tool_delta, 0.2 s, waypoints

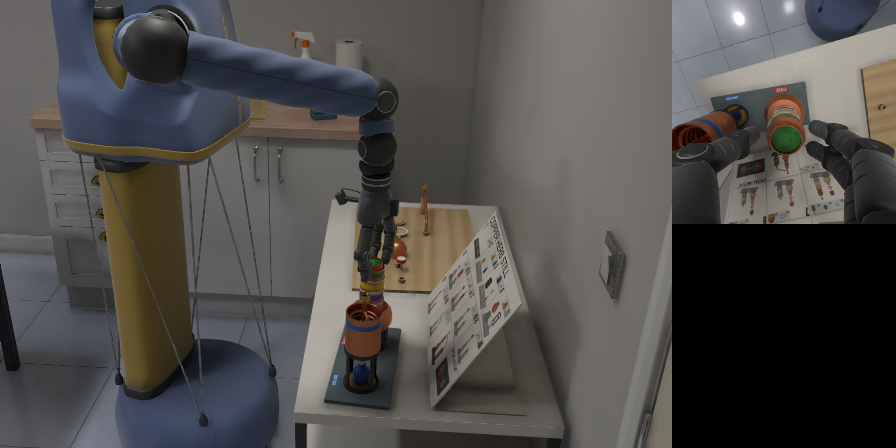R 92 773 1421, 0 100 1, 38 -1 92, 62, tips 0 -43 177, 15 41 178, -15 41 178. Base. Camera 994, 1 43 90, 100 -2 0

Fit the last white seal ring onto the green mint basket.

R501503470500500500502t500499500i500501500m500501500 B500500500
